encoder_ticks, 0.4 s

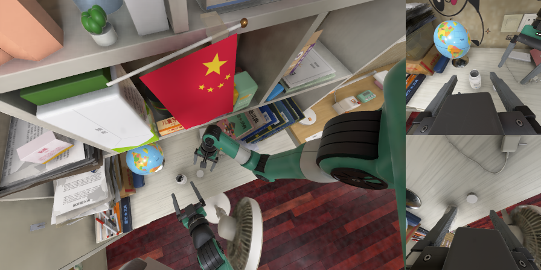R joints 8 -2 112 -158 111 -89, 255 -150 119, 1 36 -93, -100 2 0, 80. L joints -34 -20 125 2 -51 -3, 294 -11 194, 65 -48 -58, -60 -80 -1, 80. Torso joints 402. Base. Camera 220 -52 818, 13 -34 -93, -93 -36 0
2142,2025,3317,252,3307,1030,80,1656,1823,3471,2072,1467,2014,80,402,0,0,2048

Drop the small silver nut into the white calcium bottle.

done
